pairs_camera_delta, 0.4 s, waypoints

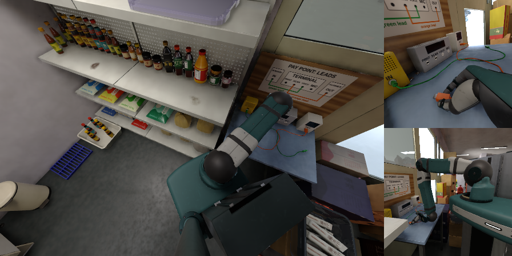R 431 25 979, 6 -40 91, 100 7 -3, 5, tips 16 33 125, 16 61 126, 7 44 66. Base. Camera 867, 0 -51 -86

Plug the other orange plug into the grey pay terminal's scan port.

position x=+4 y=-2 z=+2 rotation rx=+6.0 ry=+1.9 rz=+1.2 grip=-5 thumb thumb_x=-1 thumb_y=+6 thumb_z=-2 index index_x=+1 index_y=-7 index_z=-2 middle middle_x=+0 middle_y=+0 middle_z=+0 | base forward=+0 left=+0 turn_left=+0.0
